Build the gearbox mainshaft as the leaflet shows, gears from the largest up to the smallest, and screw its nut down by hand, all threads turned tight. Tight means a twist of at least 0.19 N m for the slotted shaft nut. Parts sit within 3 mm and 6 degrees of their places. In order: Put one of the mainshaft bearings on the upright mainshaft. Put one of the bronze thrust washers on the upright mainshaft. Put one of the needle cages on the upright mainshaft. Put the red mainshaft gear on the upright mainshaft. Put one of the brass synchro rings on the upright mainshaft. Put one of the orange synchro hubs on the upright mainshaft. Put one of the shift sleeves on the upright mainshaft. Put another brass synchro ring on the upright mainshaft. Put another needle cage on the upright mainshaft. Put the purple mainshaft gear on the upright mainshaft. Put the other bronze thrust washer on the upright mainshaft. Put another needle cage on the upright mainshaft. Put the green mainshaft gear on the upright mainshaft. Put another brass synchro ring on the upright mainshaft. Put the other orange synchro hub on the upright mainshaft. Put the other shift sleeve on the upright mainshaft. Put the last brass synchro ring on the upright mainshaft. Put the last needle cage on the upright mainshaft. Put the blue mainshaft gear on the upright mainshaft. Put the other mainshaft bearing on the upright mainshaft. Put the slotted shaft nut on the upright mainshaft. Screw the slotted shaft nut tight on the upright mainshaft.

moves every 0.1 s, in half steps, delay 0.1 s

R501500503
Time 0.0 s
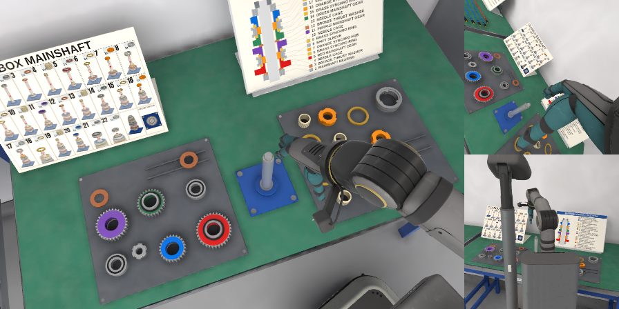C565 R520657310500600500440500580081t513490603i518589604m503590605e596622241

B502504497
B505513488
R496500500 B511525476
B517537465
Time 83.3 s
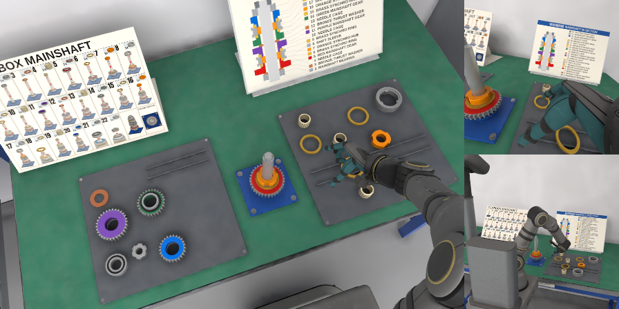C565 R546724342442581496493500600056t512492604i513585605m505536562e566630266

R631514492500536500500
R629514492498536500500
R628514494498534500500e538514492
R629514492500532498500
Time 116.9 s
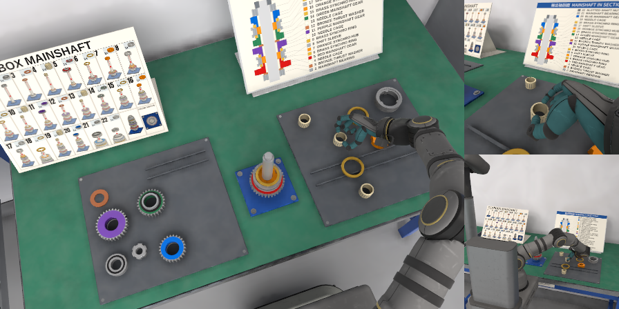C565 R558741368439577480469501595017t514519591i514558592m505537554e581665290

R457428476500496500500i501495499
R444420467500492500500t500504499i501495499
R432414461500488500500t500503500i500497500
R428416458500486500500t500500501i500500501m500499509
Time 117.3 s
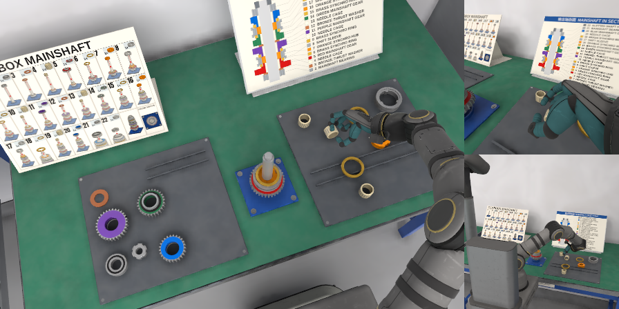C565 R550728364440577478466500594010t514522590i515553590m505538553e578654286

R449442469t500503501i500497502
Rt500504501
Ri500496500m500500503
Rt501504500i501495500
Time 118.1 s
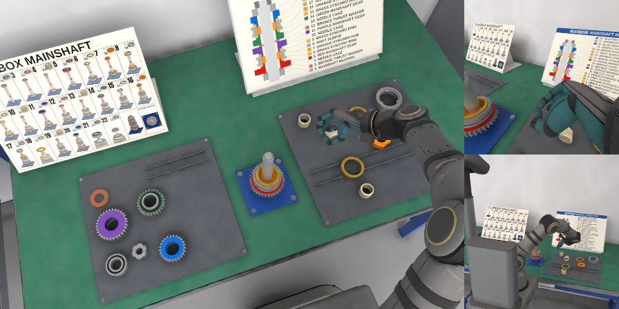C565 R542719359441577475461500592000t515529591i516545592m505536562e573644280

R502500502504496498500t500497500i499509500
R506502504512484495500t499490500i498515499
R510506504520476491500t499485500i498520499
R512506507525470487500t497482500i498519499
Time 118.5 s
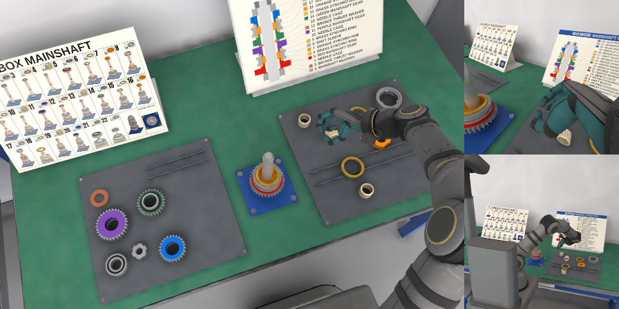C565 R543719359444579476456497590007t514525591i515553592m505536562e574644281

R510506504527470487500t498482505i498519506
R510504504527468487500t499487505
R508506504525468489500
R508504504525468487500t500496502
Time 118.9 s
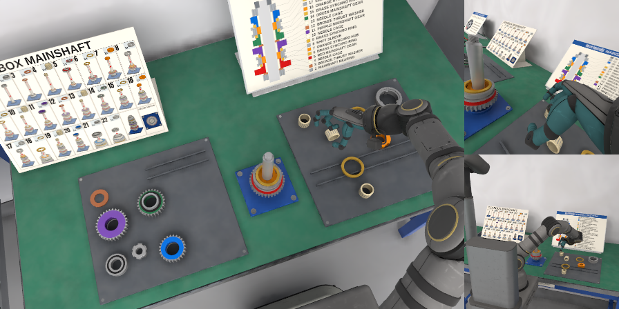C565 R545720360455587480439487578037t512506595i512574597m505536562e575647282

R508504502525470487500
R508502502527470487500
R508504502527470489500
R508504502525468489500
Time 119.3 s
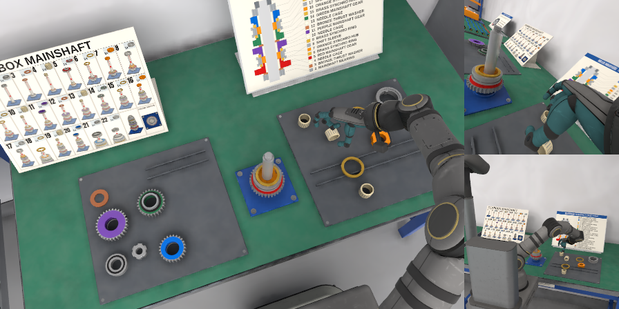C565 R546721361464592485426482565040t512504597i512575597m505536562e576649283

R506504502525468487500
R506504502527470487500
R506504502527470487500
R508504502525470489500
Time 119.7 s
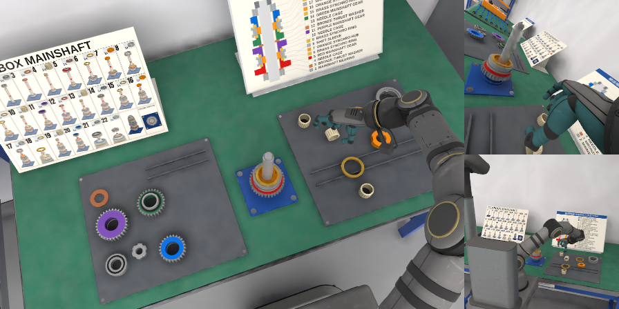C565 R548722361475597496412479543040t512504597i512575597m505536562e577650284

R508504502525468487500
R508506502525468487500
R508506500527470487500
R508504500527470489500
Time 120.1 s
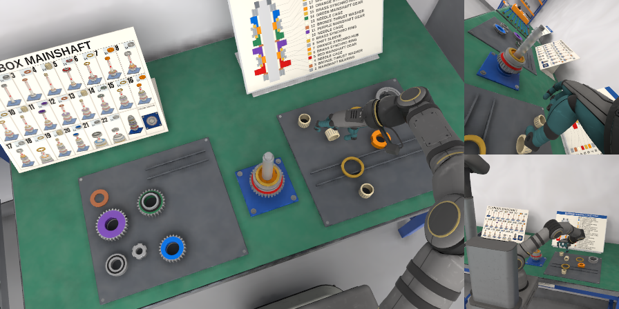C565 R550723362482598508404481521040t512504597i512575597m505536562e577651285

R510504500525470489500
R510504502525468487500
R510506502525468487500
R510506502527470487500
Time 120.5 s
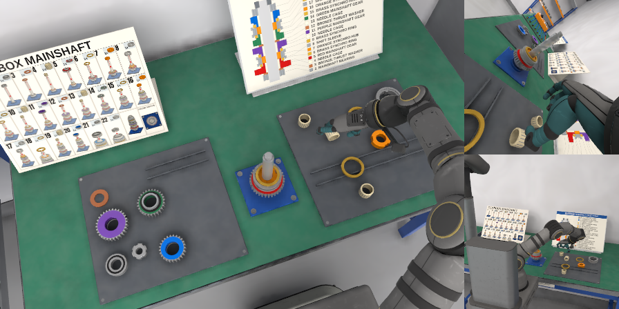C565 R552724363486597520401486499040t512504597i512575598m505536562e578652285

R510508502527470487500
R512508503525470487500
R516510505523472489500
R522512507518478491500
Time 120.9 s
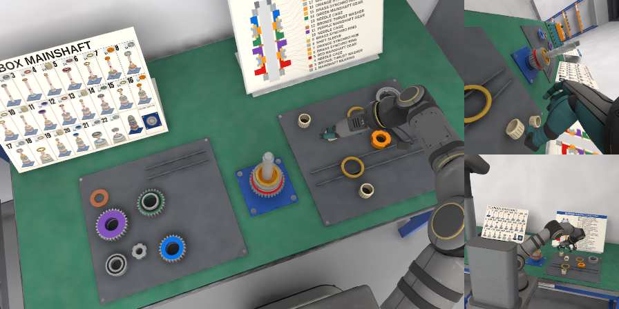C565 R554726364489593534402496478040t512504597i512575598m505536562e579652284

R522512507512486495500
R514508505
hold
hold
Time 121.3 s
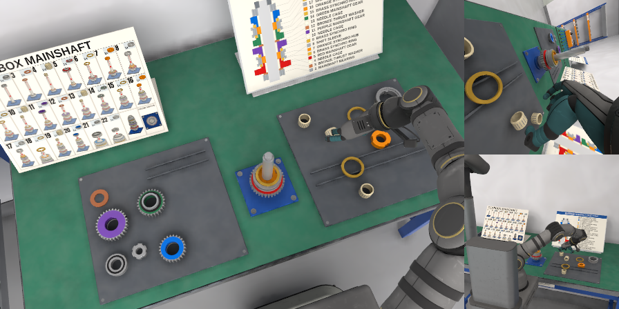C565 R557727365488591539405501470040t512504597i512575597m505536562e580654285

hold
hold
hold
R498500500500498500500
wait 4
Rt500499501i500501502
Rt501495505i500506505
Rt501490507i500511507
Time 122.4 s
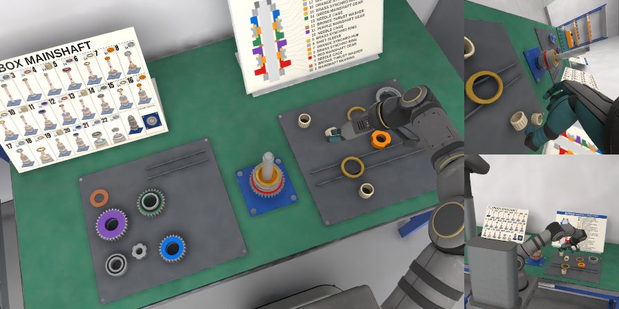C565 R557728365488591539405501469040t512503597i512576598m505536562e580654285

Rt502488505i501511504
Rt501491502
Rt499495500i501502500
hold
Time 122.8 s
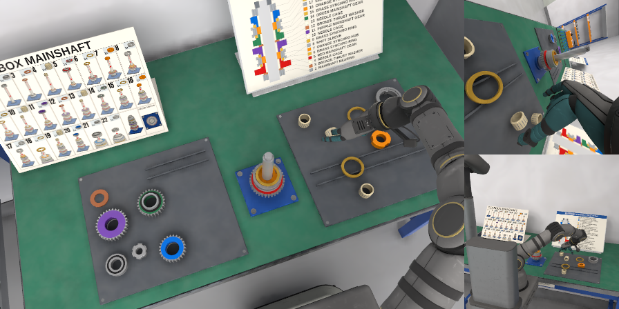C565 R557728365488591539405501469059t514491603i513588604m505536562e580654285

hold
hold
R500508504t500502501i500498501
R500516508t500508501i499493501
R497522512t500512501i499489501
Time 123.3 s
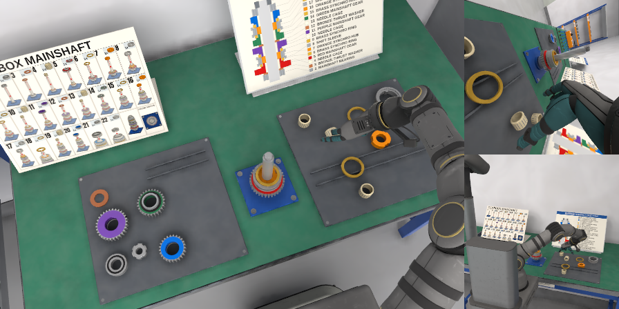C565 R557728365488591539405501469060t512490603i513589604m505536562e580655285

R497524514500498502500t500512501i500488501
R495528514i500488500
R495530516500498502500t500506499i500489500
R495530516500498502500t500503498i500496500
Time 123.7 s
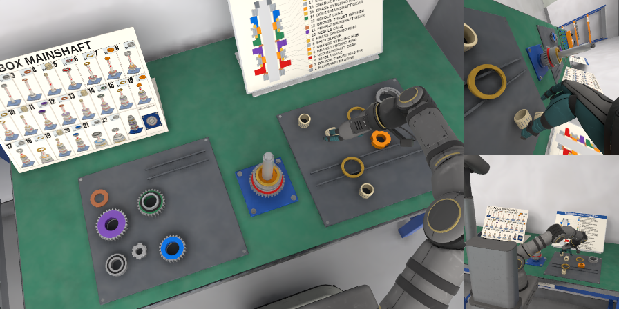C565 R557732367487591539405500469040t513503606i513575605m505536562e580659288

R495530514t500507499i500496500
R497528512t500501500i500495500
R497526512500500500500t500501500i500498500
R498522510t501500500
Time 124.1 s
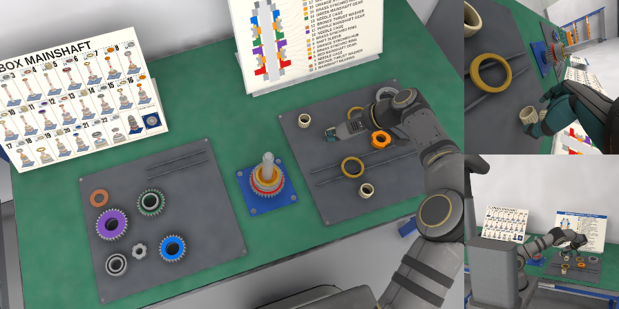C565 R556738370486591538405499468031t513508604i512568605m505536562e580664291

R496520510t500506500i500496500m500500499
R498514508t500502500i500501500m500500501
R498512506t500502500i501499500m500500501
R498510504i500503500m500500501
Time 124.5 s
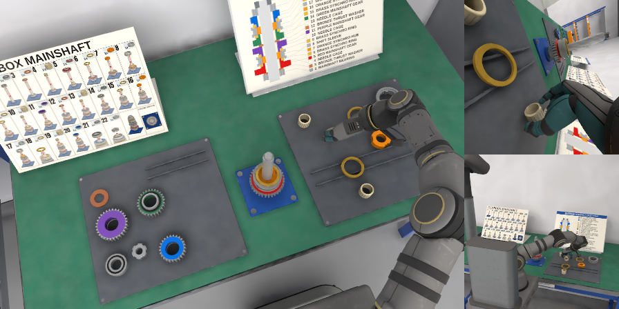C565 R555742371486591538405499467027t513511605i512565605m505536562e579668293

R498508504
hold
hold
hold
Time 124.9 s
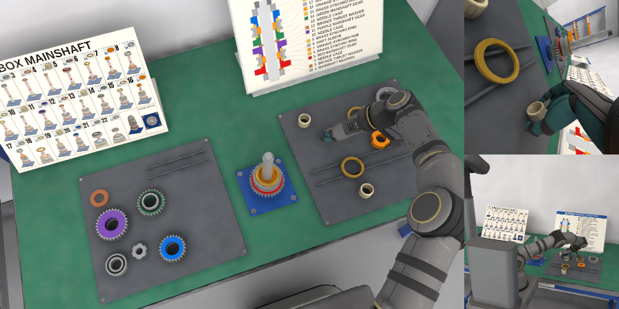C565 R555743372486591538405499468029t513511605i513568605m505536563e578669294

Rt500505500i500495500
hold
Rt500505500i500495500
Rt500505500i500495500
Ri500494500
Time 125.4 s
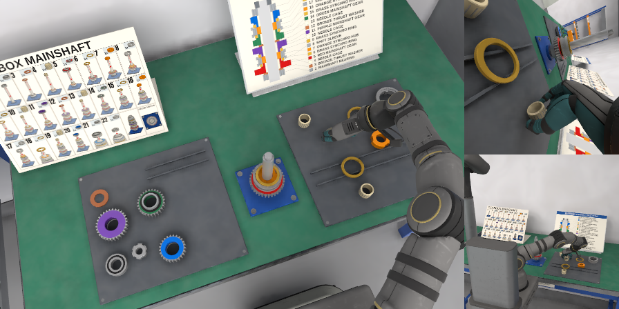C565 R555743372486591538405499468022t513515605i513563605m505536563e578669294

Rt500504500i500494500
Rt500504500i500494500
Rt500503499i501496499m500500499
Rt500508498i501492498m500500497
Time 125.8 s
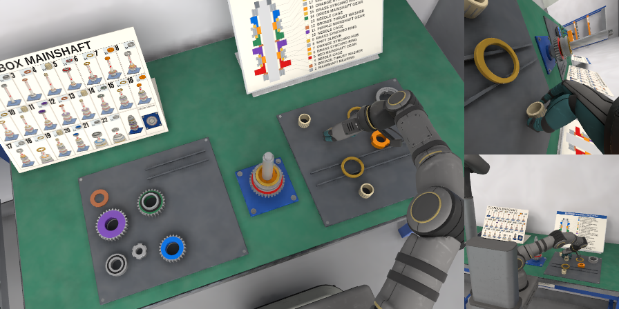C565 R555743372486591538405499468018t513517605i512559606m505536563e578669294

hold
Rt501510498i501491498m500500497
Rm500500497
hold
Rm500500497
hold
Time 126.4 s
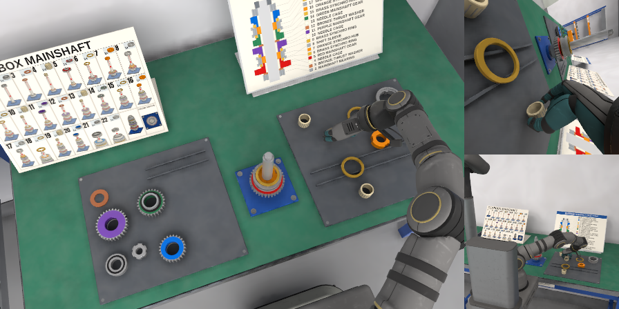C565 R555743372486591538405499468017t513518604i513558605m505536558e578669294

hold
R498482498t500509499m500500498
R494466496
R487448489494504502500
R477440485486506503500m500501498
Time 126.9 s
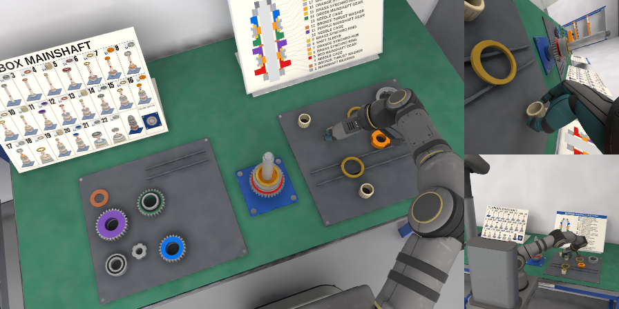C565 R555742372486591538405499467017t513518604i513558605m505536555e578667293

R471438481478512505500
R465442478470514505500
R465448480466518506500
R467454480464518508500
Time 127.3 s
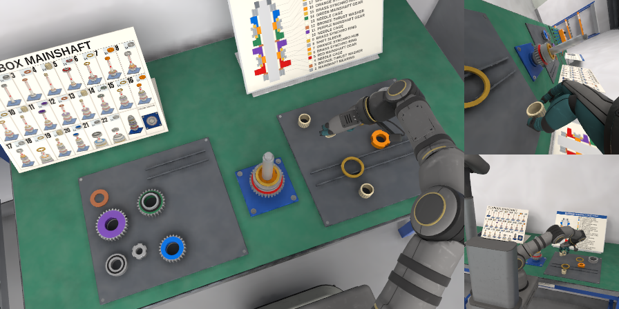C565 R550730368486595528404493474017t513518605i513558605m505537553e576660291

R469458480464518508500
R471458483464518508500
R473460483464518506500
R473464485464518508500
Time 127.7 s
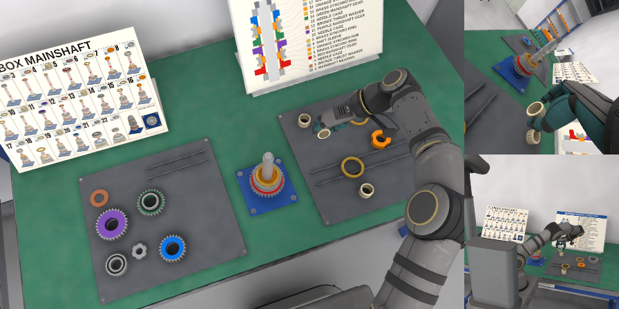C565 R544722364483598508402484488017t513518605i513558605m505537553e573658292

R473466485464518508500
R475466485462518508500
R475466485464518506500
R477466485464518506500
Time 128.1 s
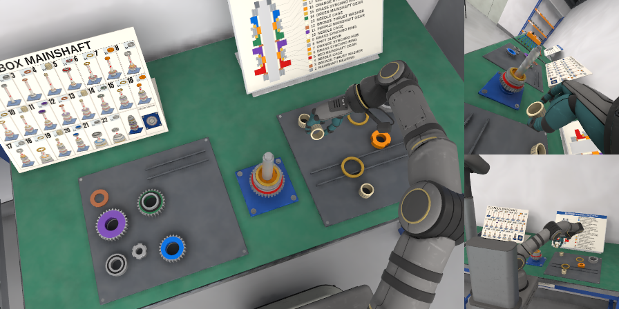C565 R539716361478597487402479504017t513518605i513558605m505537553e571658293

R475466485464518508500
R475468485464518508500
R477468485464518508500
R477468485464518508500
